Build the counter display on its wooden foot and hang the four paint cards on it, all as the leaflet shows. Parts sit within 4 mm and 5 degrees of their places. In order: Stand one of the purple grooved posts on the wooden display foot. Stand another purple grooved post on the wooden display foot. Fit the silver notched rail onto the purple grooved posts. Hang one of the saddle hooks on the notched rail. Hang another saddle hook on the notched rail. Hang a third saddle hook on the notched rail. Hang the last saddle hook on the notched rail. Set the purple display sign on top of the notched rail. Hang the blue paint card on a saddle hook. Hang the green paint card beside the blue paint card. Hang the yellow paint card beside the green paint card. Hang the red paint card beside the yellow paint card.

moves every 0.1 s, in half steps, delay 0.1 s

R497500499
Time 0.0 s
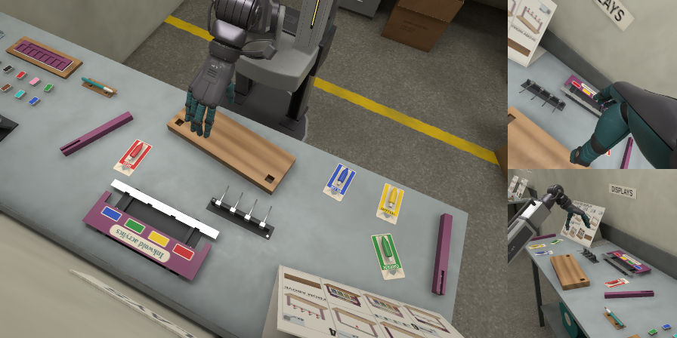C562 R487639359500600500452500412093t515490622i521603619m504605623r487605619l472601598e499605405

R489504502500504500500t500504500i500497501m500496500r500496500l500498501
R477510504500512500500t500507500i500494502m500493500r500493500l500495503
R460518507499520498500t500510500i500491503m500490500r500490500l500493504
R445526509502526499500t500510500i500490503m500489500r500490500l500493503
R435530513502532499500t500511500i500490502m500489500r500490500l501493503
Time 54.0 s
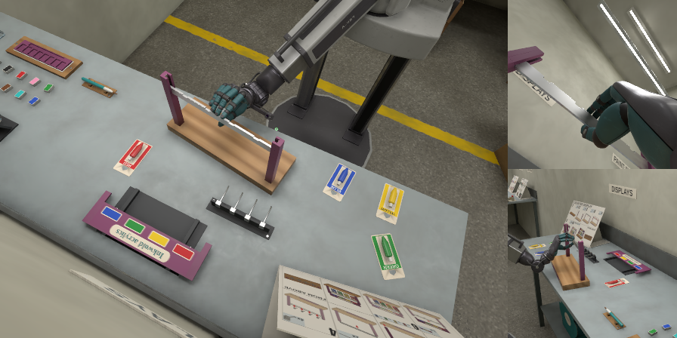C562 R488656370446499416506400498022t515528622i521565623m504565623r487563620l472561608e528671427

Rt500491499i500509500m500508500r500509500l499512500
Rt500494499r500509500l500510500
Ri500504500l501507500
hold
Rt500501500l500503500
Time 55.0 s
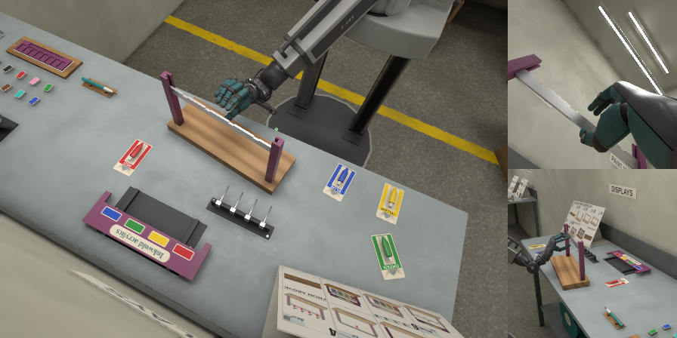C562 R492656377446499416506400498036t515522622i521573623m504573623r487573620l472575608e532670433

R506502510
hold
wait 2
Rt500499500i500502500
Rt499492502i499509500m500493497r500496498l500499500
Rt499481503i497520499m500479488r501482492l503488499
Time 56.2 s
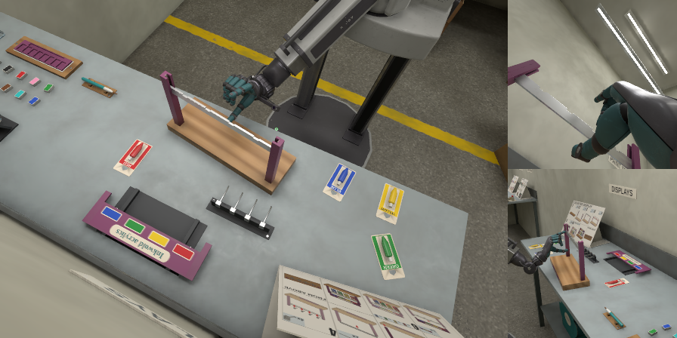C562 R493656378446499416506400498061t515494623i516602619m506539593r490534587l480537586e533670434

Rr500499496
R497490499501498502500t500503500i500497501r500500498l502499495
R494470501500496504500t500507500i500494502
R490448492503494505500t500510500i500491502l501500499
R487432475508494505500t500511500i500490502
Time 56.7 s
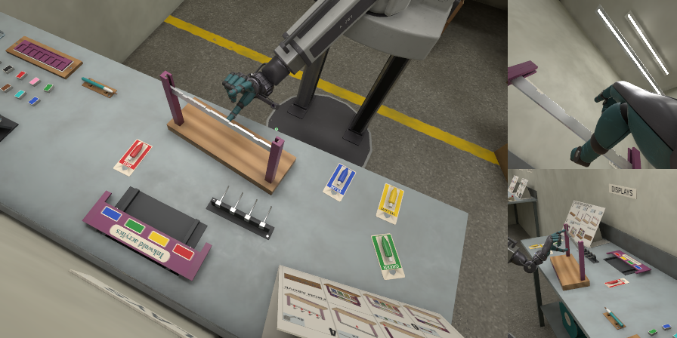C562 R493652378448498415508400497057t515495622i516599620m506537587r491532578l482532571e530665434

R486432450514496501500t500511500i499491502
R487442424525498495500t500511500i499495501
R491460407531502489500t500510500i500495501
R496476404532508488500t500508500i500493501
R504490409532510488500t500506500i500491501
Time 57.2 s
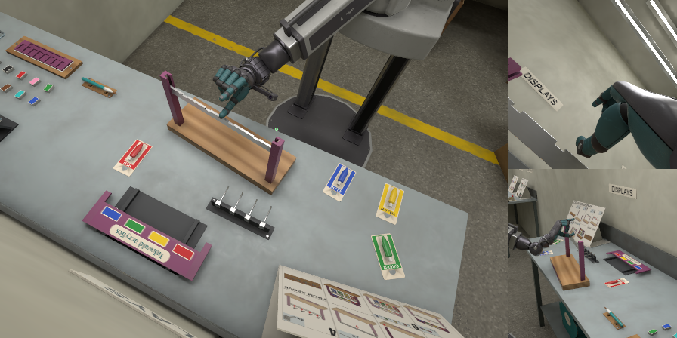C562 R490638360450518415504403478035t515512622i515587623m506536587r491532578l481532571e530645423

R510498415533510485500t500504500i500489500
R514504422533512485500t500504500i500490500
R520508428534512487500t500504500i500492500
R524512432534512487500t500506500i500495500
R527514440533510485500t500506500i500494500
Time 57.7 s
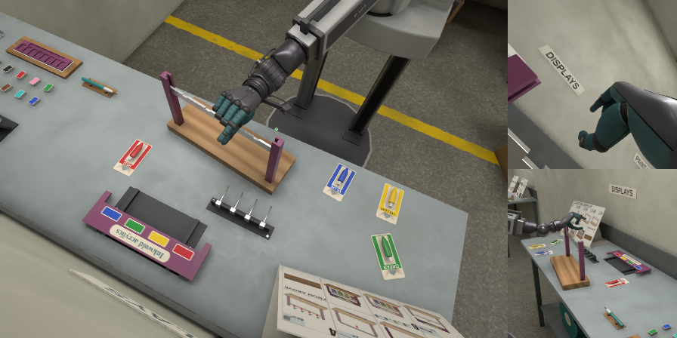C562 R493639339446548431488414450020t515519622i516572623m506536587r491532578l481532571e537631406

R531516447533510485500t500507500i500494500
R534518452534508487500t500504500
R534520456534508487500t500504500
R535522461533506485500t500502499i500497499
R537526464533506485500t501508498i501492499m501499498r500499498l501500498
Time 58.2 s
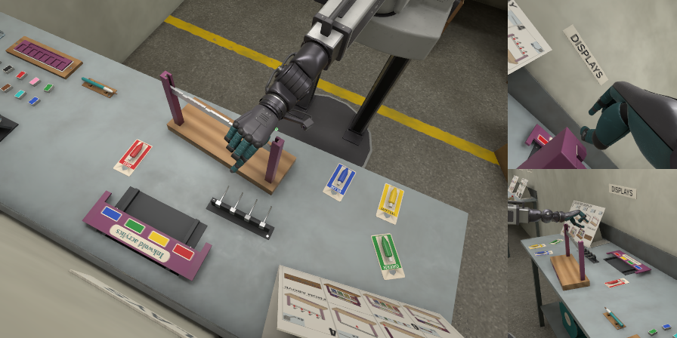C562 R501644327449573455472436428009t515527622i516566623m506536587r491532578l481532571e546621391

R536532467535504484500t500502500i500501500m501500500r500500499l501500500
R534538471534502482500t500504499i500499500m500500499r500500499l501500500
R531544470534500482500t499498501i499504501m500500501r500500501
R528550469534500482500
R524558470534500482500m500500501
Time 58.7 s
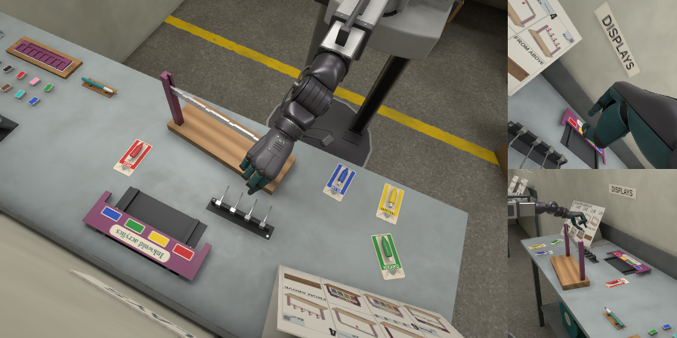C562 R511655319461590482462467414005t515530621i516564622m506536586r491531578l482532570e549617374

R520566472534500482500l500500501
R514574473534502482500i500501500
R510576473530502484500
R507572477527502486500
R506562483522500489500
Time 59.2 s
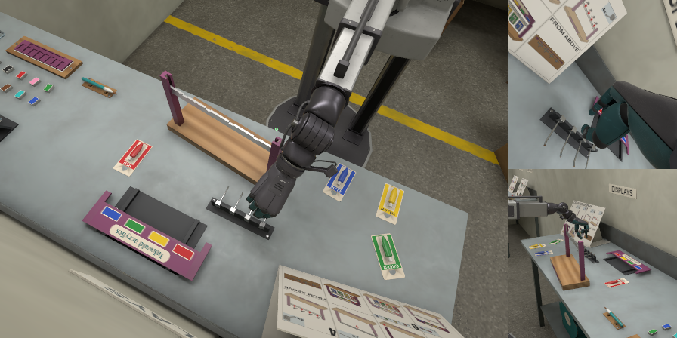C562 R516673313475596509459497409007t515529622i515566623m506536587r491531579l481532571e547623358

R502548487516500492500
R500530493511500496500
hold
hold
R498500501
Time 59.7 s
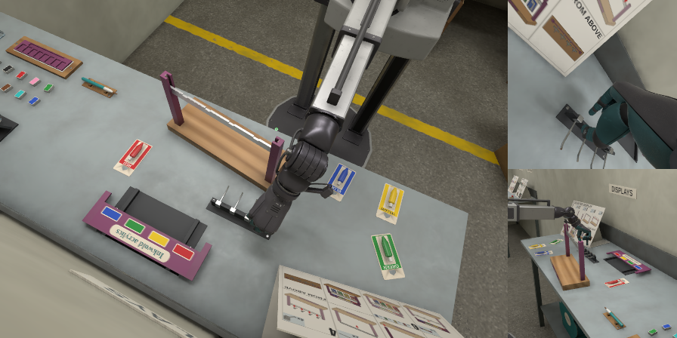C562 R518684311480596522459512410007t515529622i515566623m506536587r491531579l481532571e545629349

hold
R497500499
hold
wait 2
R497516499
R497530499t500501500
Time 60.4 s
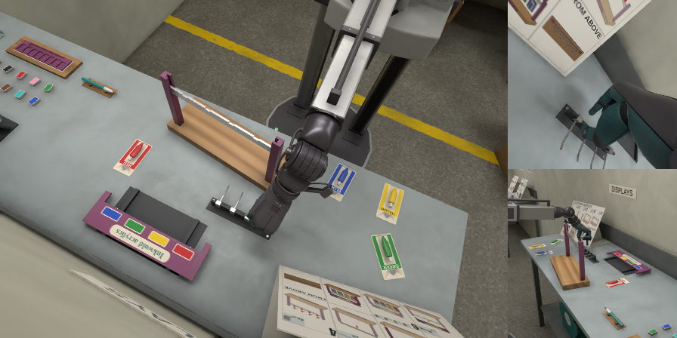C562 R517684311480596522459512410007t515529622i515566623m506536587r491531579l481532571e545630349

R497534499
R500530500
R500516500
hold
hold
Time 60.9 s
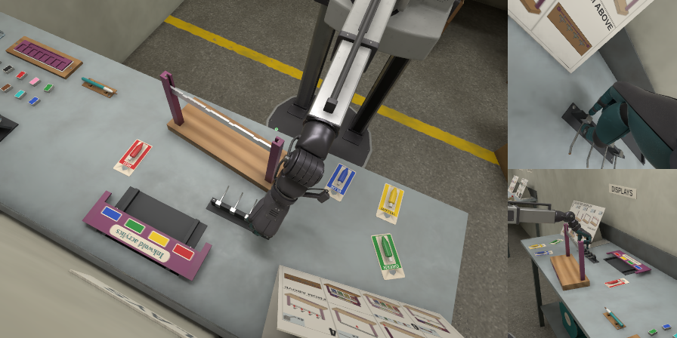C562 R517691310480596522459512410006t515530622i515566623m506536587r491531579l481532571e545635349

Rt500504500i501496500
Rt500505500i501495499
Rt500505500
Rt500504500
Rt500504500i499507501
Rt500504500
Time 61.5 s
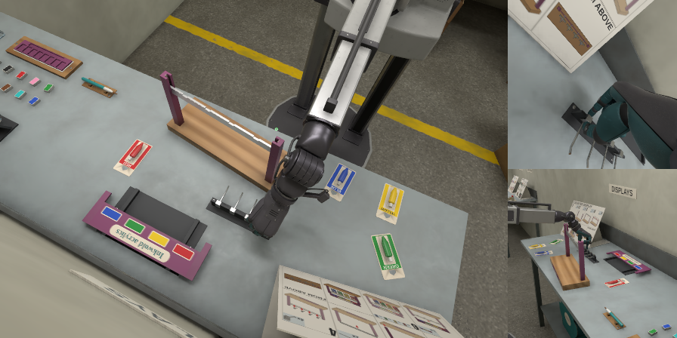C562 R517691310480596522459512410000t515535622i516562622m506536587r491531579l481532571e545635349

Rt500505500
R497502499t500502499i500498500r500500499
R497502499t501506497i501492499m500499498r500499497l501500498
Rt501511495i501488498m500498496r500499496l502499496
Rt501511495i501490498m500498496r500499496
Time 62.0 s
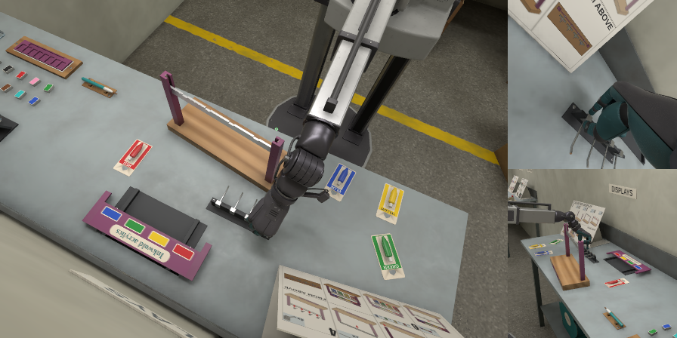C562 R517691311480596522459512410000t515538622i516565623m506536587r491531578l482532570e545635349

Rt501513496i501490498m500498496r500499496l502500496
R499492498t501513496m500498496r500499496l502500496
R497476499m500498496r500499496l501499496
R497462499m500498496r500499496l501499496
R497454502m501499496r500499496l500499496
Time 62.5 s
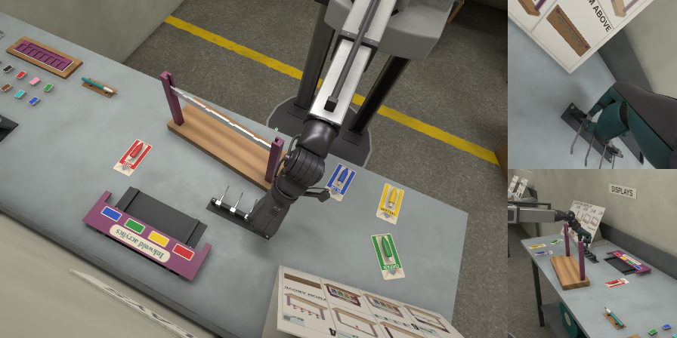C562 R517689311480596522459512410000t515539622i516561622m506534582r492530572l484531563e545633349

R492444510t501514495m501499496r500499496
R483430522500502500500m500499496r500499496l500500498
R472422535500506500500t501513495m500499496r500500496
R460420547500506500500
R456422552502506499500m500499496r500500497l501501499
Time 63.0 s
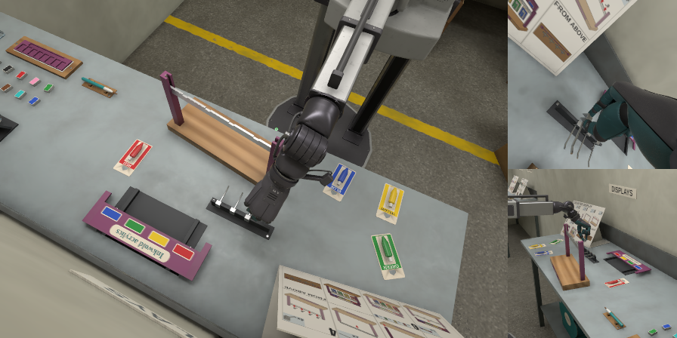C562 R514672315481596522457512411000t515539622i516561622m506533578r492528567l483530558e543619353

R455420553503506501500m500499496r500500497
R460420554503506501500
R468420559503506501500m501499496
R484432568500506500500
R506450580500506500500m500500497r500501498
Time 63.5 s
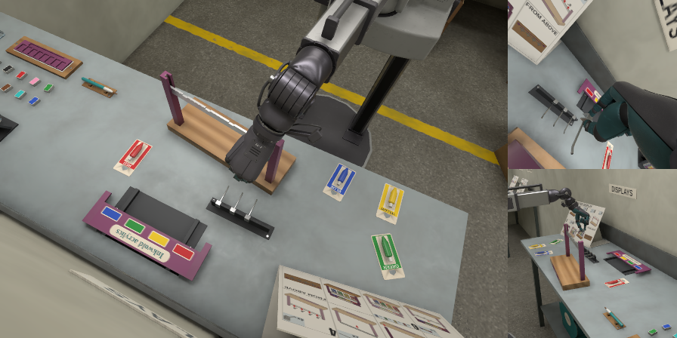C562 R504650330482595524452512413000t515539622i516561622m507532574r492528565l484531557e535600366

R522472584500508500500
R529492576500508500500
R527508561
R519514544502504499500
R511512526
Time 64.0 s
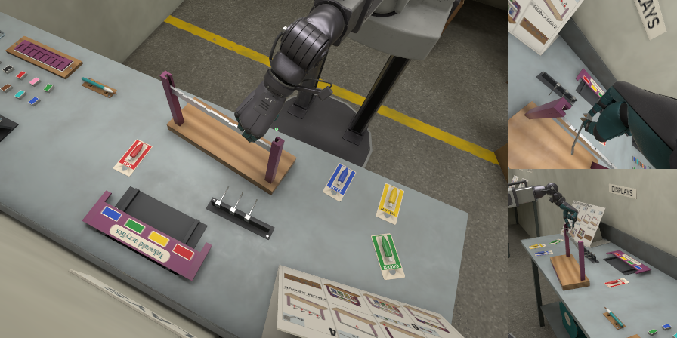C562 R510644352483596523447511416000t515539622i516561622m507533571r492529565l484531556e543596387

hold
hold
hold
hold
hold
